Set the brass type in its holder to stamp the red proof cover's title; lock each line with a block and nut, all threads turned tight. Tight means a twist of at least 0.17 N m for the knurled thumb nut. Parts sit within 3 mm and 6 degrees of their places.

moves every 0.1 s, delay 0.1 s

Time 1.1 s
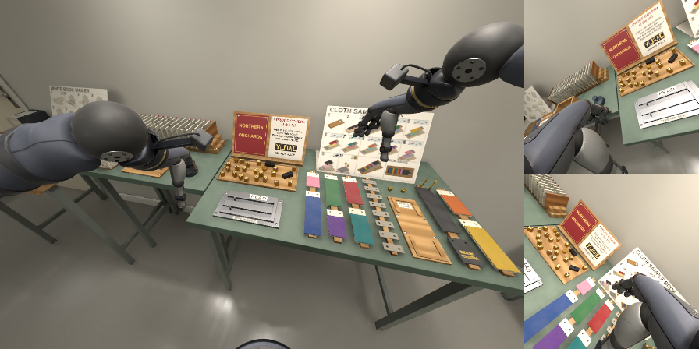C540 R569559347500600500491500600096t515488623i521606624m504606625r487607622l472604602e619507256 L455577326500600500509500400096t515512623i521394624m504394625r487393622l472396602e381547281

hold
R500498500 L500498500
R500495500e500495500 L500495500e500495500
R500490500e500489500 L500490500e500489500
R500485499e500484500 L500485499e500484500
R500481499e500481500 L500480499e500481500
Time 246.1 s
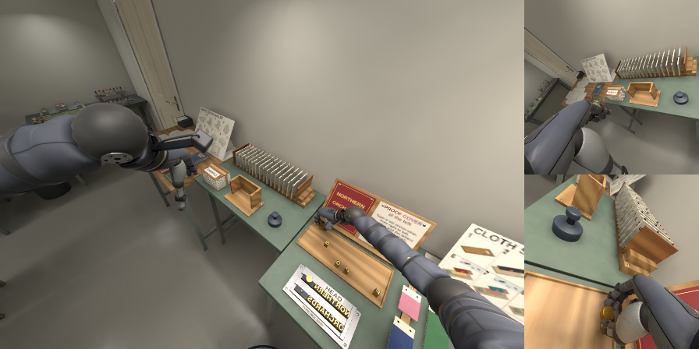C540 R572685370500600500458500591020t515529624i524564626m507564625r490540565l479539559e603614275 L455577326500600500509500400096t515512623i521394624m504394625r487393622l472396602e381548281

R500494500r500500497l501500497
R500487500i499492498m500493498r500500497
R500476498500498500500m500494498l500500498
R499469496500494500500r500500497l500500498
R496476492500487500500t501513496l500500498
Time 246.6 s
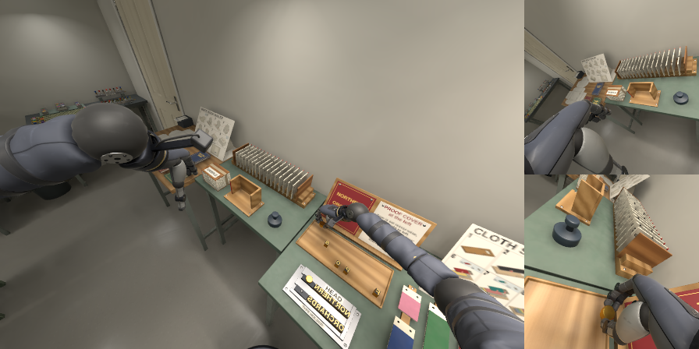C540 R572678369500600500455500590018t515530624i524563625m506563625r490540561l479539555e606612275 L455577326500600500509500400096t515512623i521394624m504394625r487393622l472396602e381548281

R492487487500479500500r500501497l500501498
R489495480500469500500
R487499475500461500500
R486500473500458500500r499501498l500501498
R485500472500457501500
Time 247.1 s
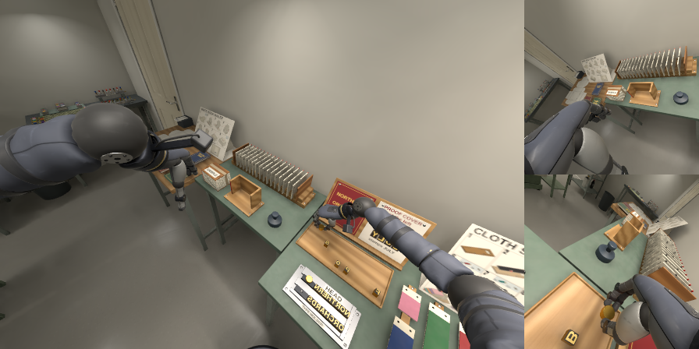C540 R567673359501600500416500554018t515531624i524563625m506563625r490541558l479540553e610608275 L455577326500600500509500400096t515512623i521394624m504394625r487393622l472396602e381548281

R485500472499457501500
R485500472499457500500r500502499l500501500
R485500473499457500500
R485501473499457500500
R485500472499457499500
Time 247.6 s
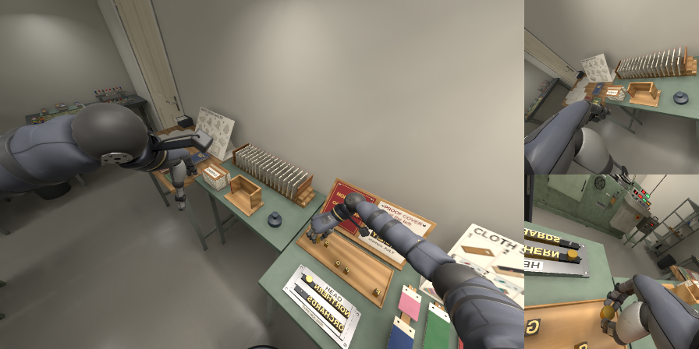C540 R559673344500600501403500475018t515531624i524563625m506563625r490543556l478542551e606608281 L455577326500600500509500400096t515512623i521394624m504394625r487393622l472396602e381548281

R485500472500457499500
R485500473500457500500
R486500472499457500500
R486500472499457499500
R486500473500458499500e488499511
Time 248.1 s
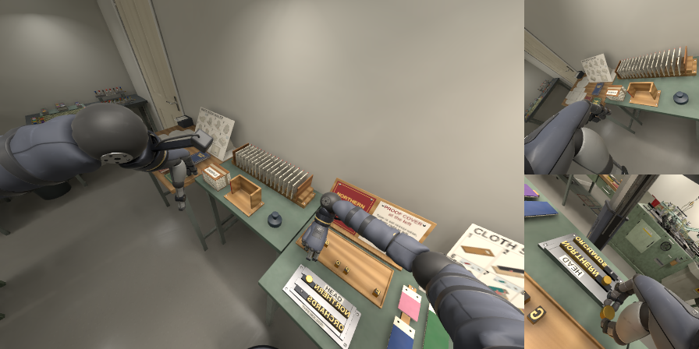C540 R551673329499600500452500412018t515531624i524563625m506563625r490543556l478542551e599608287 L455577326500600500509500400096t515512623i521394624m504394625r487393622l472396602e381548281

R485500473500458499500e490493514
R485500473500457499500e491488518
R484500473499457500500e491482522
R485500473499458500500e488479524
R486499473500459500500e485480523
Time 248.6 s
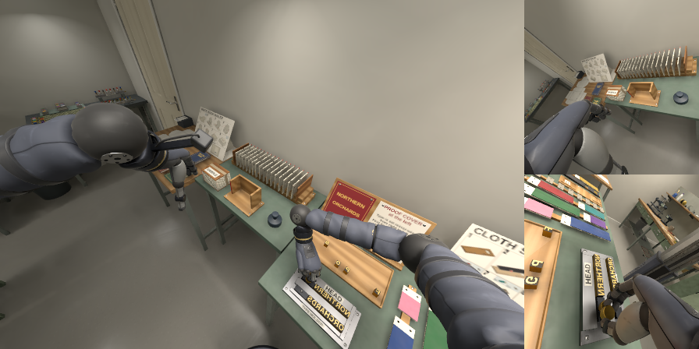C540 R542673314500600501532501405018t515531624i524563625m506563625r490543556l478542551e594603296 L455577326500600500509500400096t515512623i521394624m504394625r487393622l472396602e381548281

R486500473500460500500t503513496i498492497e481482522
R489501477499466499500e480487518
R492503483499474499500e482491513
R495508489499484500500e486494509
R498510495500493500500e490498505
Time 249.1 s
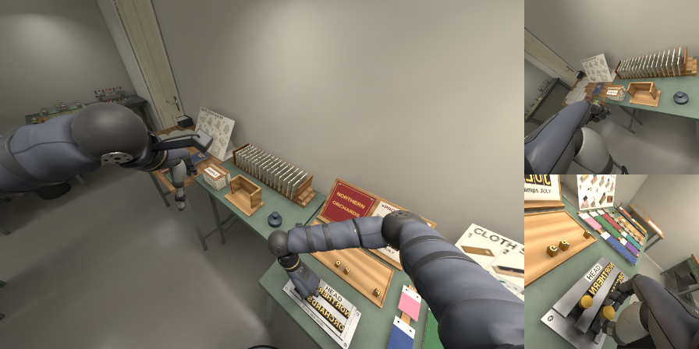C540 R536674302500600500582500443018t516531624i523564625m506563625r490543556l478542551e585595306 L455577326500600500509500400096t515512623i521394624m504394625r487393622l472396602e381548281

R500507498500498500500e495500502
hold
Rt501513497
R500499500500500500500
hold
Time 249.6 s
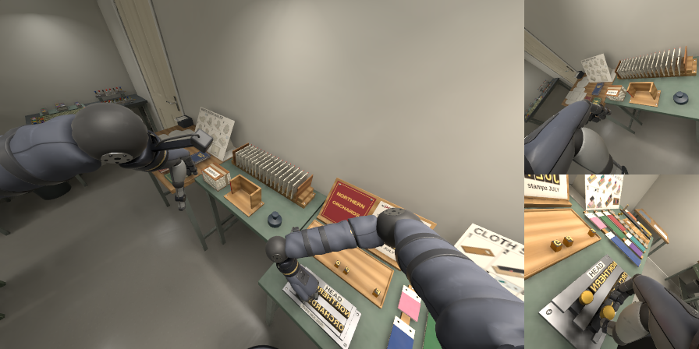C540 R536676301500600500584500446018t516530624i523563625m506563625r490543556l478542551e582594308 L455577326500600500509500400096t515512623i521394624m504394625r487393622l472396602e381548281

hold
R500501500
R500502500
R500503499t500513496i499492498m500496499
R500503499
R499503500
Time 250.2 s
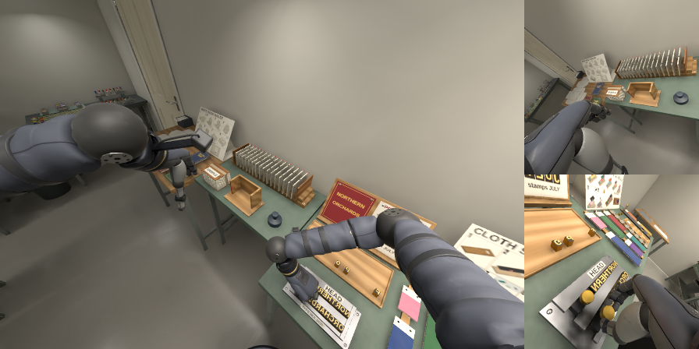C540 R536677301500600500584500446018t516531624i523563625m506563625r490543556l478542551e582594308 L455577326500600500509500400096t515512623i521394624m504394625r487393622l472396602e381547281

R499503500
R500503500
hold
hold
Rt501512496
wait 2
R501500500500513500500t502513496
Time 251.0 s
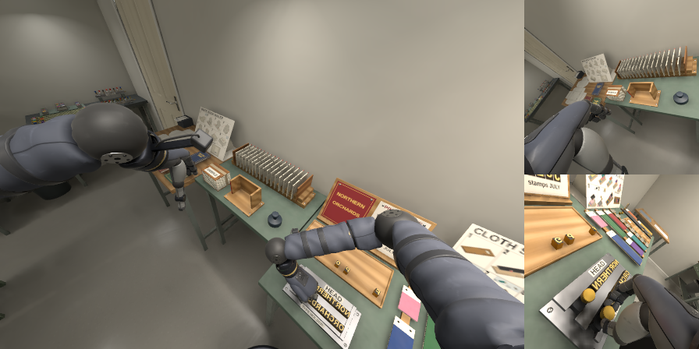C540 R536678301500600500584500446018t515530624i524563625m506563625r490543556l478542551e581595307 L455577326500600500509500400096t515512623i521394624m504394625r487393622l472396602e381548281

R501500500500527500500m500495498
R502500500500541500500
R502500500500551500500t503514496
R501500499500556500500e533503481
R501500499500557501500
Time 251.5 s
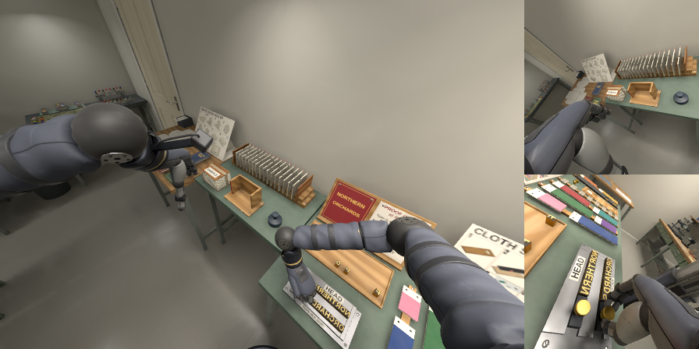C540 R536678301500600500540500409018t514530624i524563625m506563625r490543556l478542551e589597302 L455577326500600500509500400096t515512623i521394624m504394625r487393622l472396602e381548281

R502500499500558501500
R501500499500558500500e539496470
R501500499500557500500
R501500499501557501500
R501500499501556501500
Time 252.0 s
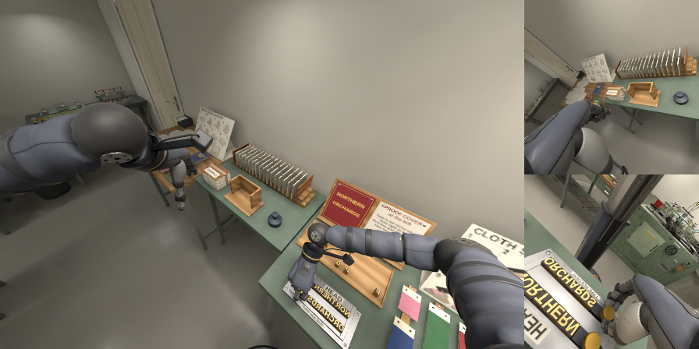C540 R536679301501600500438500422018t514530624i524563625m506563625r490543556l478542551e609597288 L455577326500600500509500400096t515512623i521394624m504394625r487393622l472396602e381548281

R501500499500554500500
R501500499500549500500t505513496
R500500499501542501500e516503467
R500500499501539501500e510515460
R500500498500537500500e506519459
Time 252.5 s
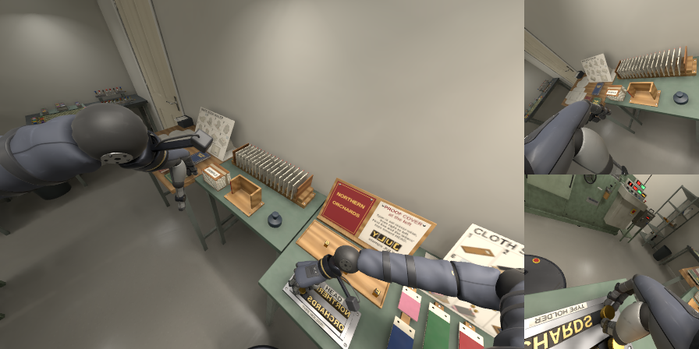C540 R536679302500600500400500506018t515531624i524563625m506563625r490543556l478542551e623594270 L455577326500600500509500400096t515512623i521394624m504394625r487393622l472396602e381548281

R500500498501536500500
R499500498501536500500
R498500499500541500500
R498500499501549500500
R499499499501555499500
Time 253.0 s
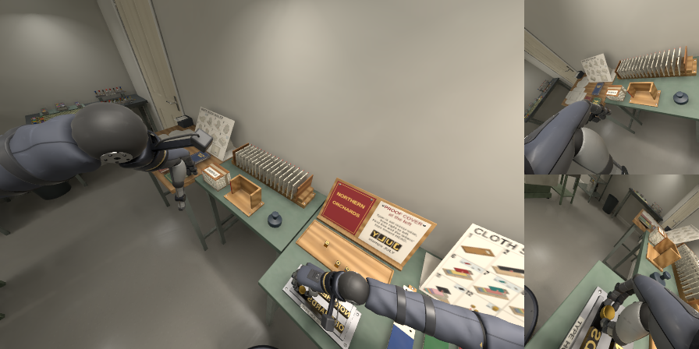C540 R536679301500600499429501570018t516531624i524563625m506563625r490543556l478542551e621607248 L455577326500600500509500400096t515512623i521394624m504394625r487393622l472396602e381547281

R499499500501558499500
R499499500501559499500
R500499500500558499500t502513497e420539464
R500500500500551499500t501506499i499496499m500498500
R500499500500540499500t499500500i500501500m500501500
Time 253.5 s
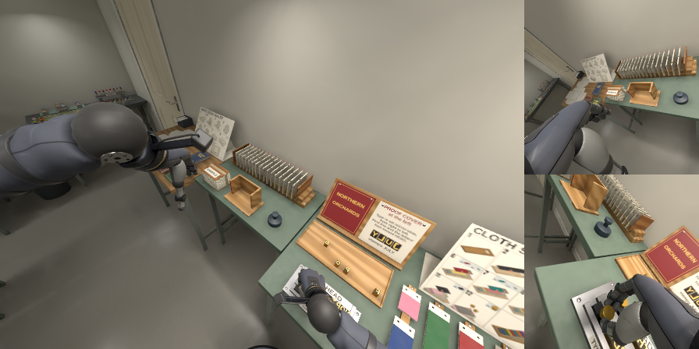C540 R536679301499600500527501596018t516530624i524563625m506562625r490543556l478542551e589631222 L455577326500600500509500400096t515512623i521394624m504394625r487393622l472396602e381547281

R500499500500524499500t500499500i500502500m500502500
R500500500500510499500t500497500i500503500m500503500
Rm500503500
Ri500502500
Rr500499502l500499501
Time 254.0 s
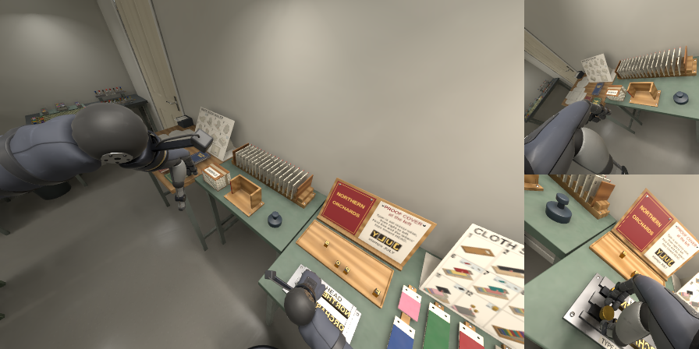C540 R536679301500600500563500578024t516527624i524566625m506566625r490543556l478542551e571636218 L455577326500600500509500400096t515512623i521394624m504394625r487393622l472396602e381548281

R499498501500492500500t500499500i500501500m500501500r500498506l501498505e514498503
R499496501500479500500m500501500r500499504l500499503
R501497500500465500500r500497504l501499505
R501499499500452501500r500498504l501499504e571474517
R501499499500444501500
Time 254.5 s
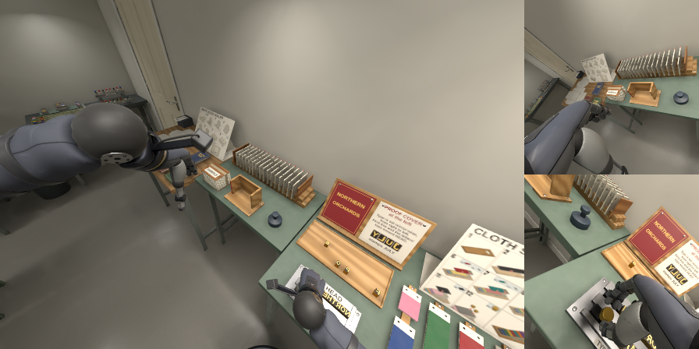C540 R536678301501600500537500593027t516526624i524568625m506568625r490541561l478540555e584633220 L455577326500600500509500400096t515512623i521394624m504394625r487393622l472396602e381548281

R500499500500442501500r500500502
R499500500500443501500r500500502l500500501
R499500500500444501500
R501499500500449501500r500501501
R502499501500457501500r500501501
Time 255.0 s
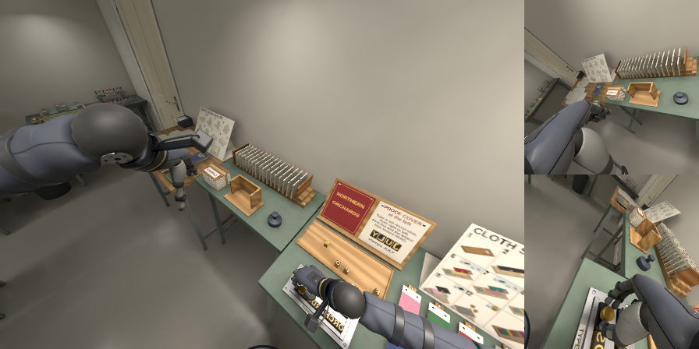C540 R535678301501600500436500577027t516526624i524568625m506568625r490539565l479539559e619611243 L455577326500600500509500400096t515512623i521394624m504394625r487393622l472396602e381548281

R502499501500462501500
R501499501500463500500
R500499501499463500500
R499500501499463501500
R499500501500460501500
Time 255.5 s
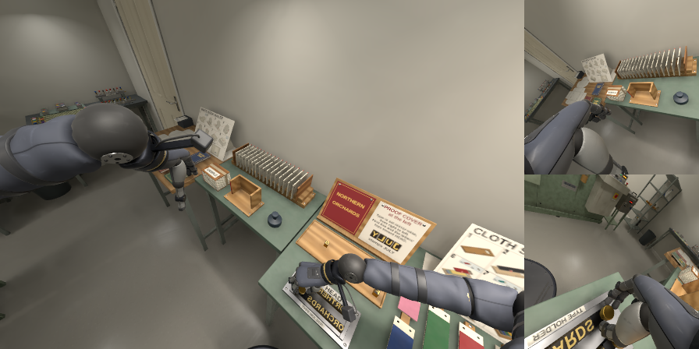C540 R537678301501600500401501513027t516526624i524568625m506568625r490540566l479539559e623596266 L455577326500600500509500400096t515512623i521394624m504394625r487393622l472396602e381548281

R499500500500452500500
R499499500499445500500
R499499501499442500500e467509538
R499500501500442500500
R499500501500442499500
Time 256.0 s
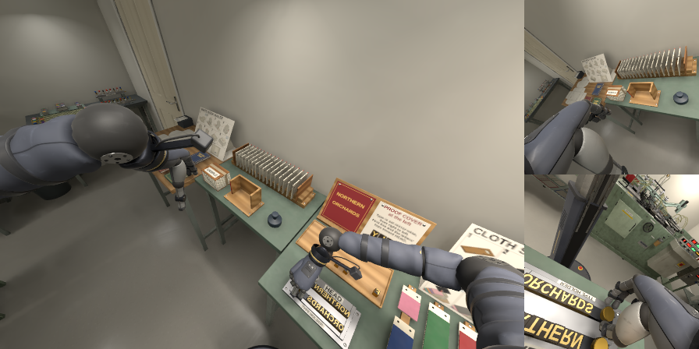C540 R536678301500600500430500428027t516526624i524568625m506568625r490540566l479539559e611599283 L455577326500600500509500400096t515512623i521394624m504394625r487393622l472396602e381548281

R499500500500442499500
R499500500501442499500e462497532
R500500500501443499500
R500500501501443499500e467493524
R499501500500447499500t499505500i500495500m500495500
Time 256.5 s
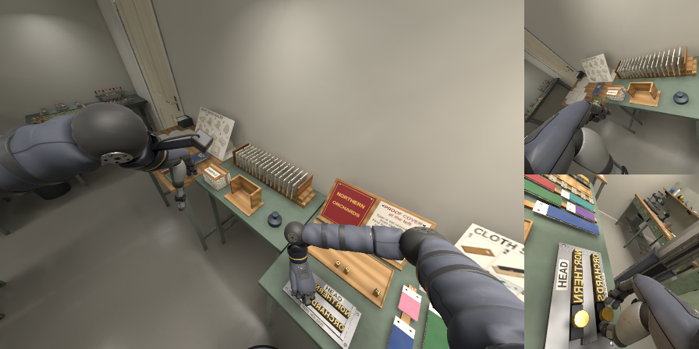C540 R536677301499600500532500405027t516526624i524568625m506568625r490540566l479539559e592599299 L455577326500600500509500400096t515512623i521394624m504394625r487393622l472396602e381547281

R499502500500457499500
R500503500500471500500i500495500m500495500
Rt500503499i500500499m500500499
R501501500501504500500t501508498i499498499m500498499r500500497l500500498
R500501500501518499500t501514496i499495498m500496498l501500497
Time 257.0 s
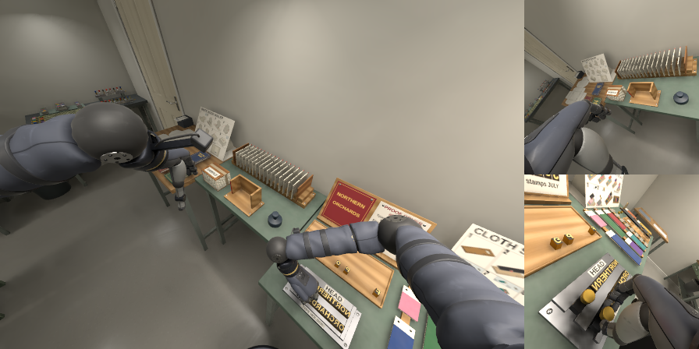C540 R536678301499600500584500445020t515528625i524563625m506563625r490540566l478539559e583598305 L455577326500600500509500400096t515512623i521394624m504394625r487393622l472396602e381547281

R501500500500530500500r500500497
R501500499500544500500t502514496i499494499m500494498r500500497l501501498
R501500499500554500500r500500497l501500498e527503484
R501500499500558501500r500500497l500500498
R501500499500558501500r500500497l500500498
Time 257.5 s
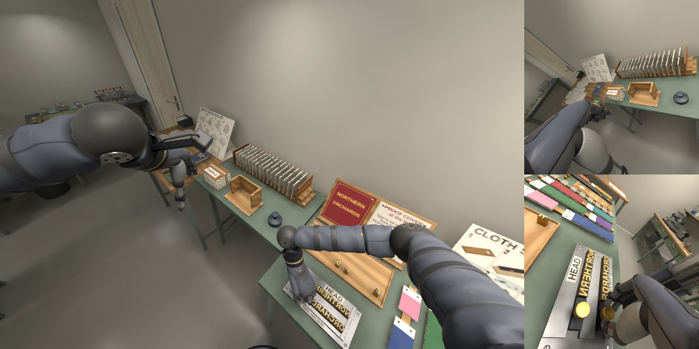C540 R536678301500600500533500406018t514530624i524563625m506563625r490540561l479540555e591600300 L455577326500600500509500400096t515512623i521394624m504394625r487393622l472396602e381547281

R501500499500558501500
R501500499500558500500t503514496r500501497l500501498e539495468
R501500499500558500500
R501500500500558501500
R501500500500557501500t504513496r499501499l500501499
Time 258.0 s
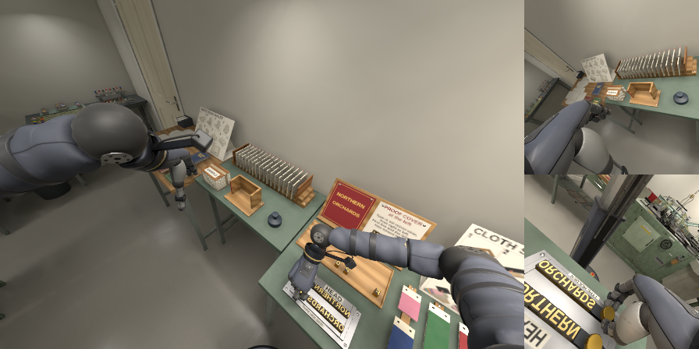C540 R536679301501600500432501427018t514530624i524562625m506563625r490541557l479541552e611599284 L455577326500600500509500400096t515512623i521394624m504394625r487393622l472396602e381548281

R501500499500554500500
R500500499501548501500e520496468
R500500499501542501500i499493498r500502499l500500499e513508462
R500500499500540501500e507517457
R500500499500540500500
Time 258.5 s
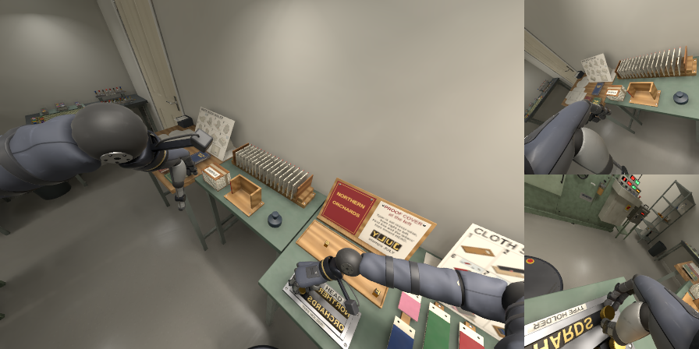C540 R536678301500600500401500512018t515530624i524563625m506563625r490542556l478542551e623597265 L455577326500600500509500400096t515512623i521394624m504394625r487393622l472396602e381547281

R500500499501539500500
R499500499501542500500
R499500500500549500500e471543440
R500499500500551500500t502508498i499496499m500496499
R501499499501543499500t500502500i500499500m500499500
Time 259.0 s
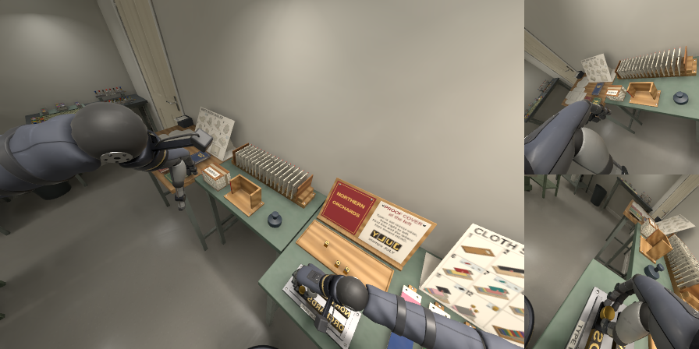C540 R536679301499600499439500580018t515530624i524562625m506563625r490543556l478542551e617613240 L455577326500600500509500400096t515512623i521394624m504394625r487393622l472396602e381547281

R500500500501530499500t500499500i500501500m500502500
R501500500500515499500t500498500i500502500m500503500
Rt501497500i500504500m500503500
hold
Rt500499500
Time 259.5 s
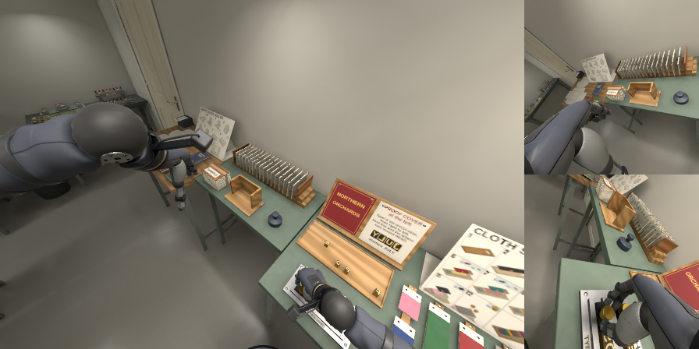C540 R537678301500600500481500598024t515528624i524566626m506567625r490543556l478542551e603624225 L455577326500600500509500400096t515512623i521394624m504394625r487393622l472396602e381547281

R499499500501495500500i500501500r500498504l500499503
R498497500501483500500t500499500r500499503
R499496500500469500500r500498507l501498506
R500498500499455500500r500500504l501500504
R501500501499449500500r500500504l500500503
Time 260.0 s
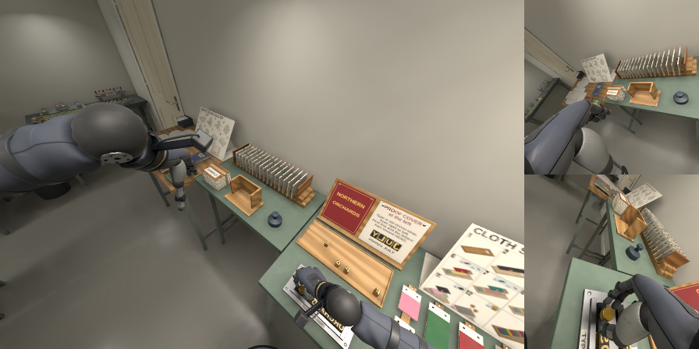C540 R536678301501600501457500590027t515526624i524568626m506568625r490542560l478540554e612618233 L455577326500600500509500400096t515512623i521394624m504394625r487393622l472396602e381548281

R503500501499454501500r500500502l500500502
R502499501500460501500r500500502
R501499500500462501500
R500499500500462501500r500499501l501500501
R500499501500462500500r500499501
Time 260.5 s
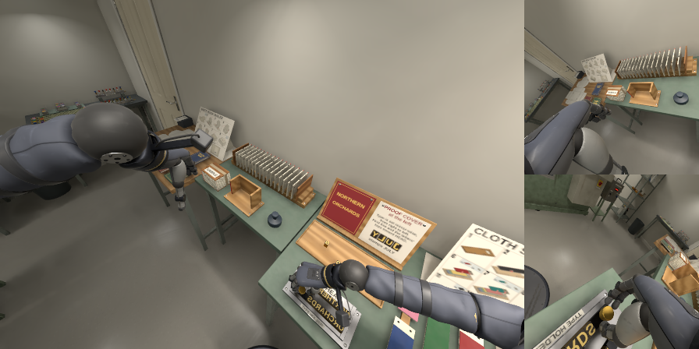C540 R536678301501600500404500529027t515526624i524568626m506568625r490541565l478540558e624600260 L455577326500600500509500400096t515512623i521394624m504394625r487393622l472396602e381547281

R500500501499458500500
R500500501499451500500l500499501
R499499500499445500500r500500501
R499499500499442500500e468509538
R499500500500442500500
